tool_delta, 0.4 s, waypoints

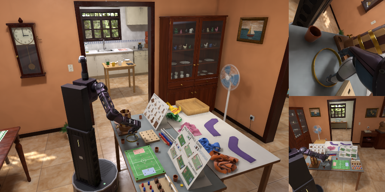R -133 1089 1609, 15 98 14, -75 2 66, 81, tips 14 3 105, 19 97 101, 3 95 104, -8 33 55, -18 33 50. Base. Camera 1127, -1 38 93, 100 2 0

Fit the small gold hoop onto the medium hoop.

R502499504499500499500t499500500i500503499m500504500r500500500l500499499 B500500500
